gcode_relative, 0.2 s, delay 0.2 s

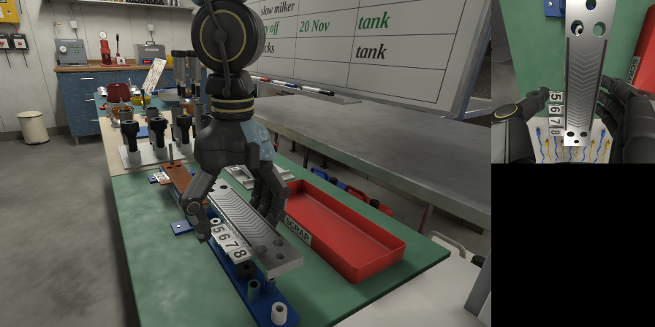R 606 -299 112, 2 0 -100, 99 -15 2, 82, tips 0 -55 176, 30 51 178, 0 51 178, -30 51 178. Base. Camera 386 -614 380, 56 73 -40, 80 -60 1

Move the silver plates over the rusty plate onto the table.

G91 G1 X-0.1 Y-1.7 Z-17.6 A0.0 B0.0 C0.0 S67.4
